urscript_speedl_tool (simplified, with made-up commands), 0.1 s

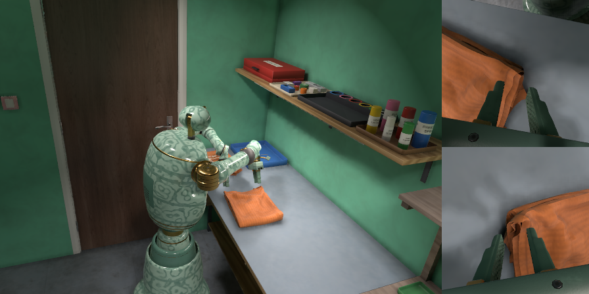R 277 1038 1784, 16 90 -41, 33 -44 -84, 31. L 83 1040 1731, 16 91 -39, -32 42 85, 31. Base. Camera 1107, 2 42 91, 100 -5 0

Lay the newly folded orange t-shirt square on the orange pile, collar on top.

right: speedl(in_tool([-0.003, 0.041, -0.084, 0.34, 0.00, 0.00]), a=5)
right: rq_move(179)
left: speedl(in_tool([0.003, -0.040, -0.090, -0.30, -0.04, 0.02]), a=5)
left: rq_move(178)
set_base([0.000, 0.000, 0.00])
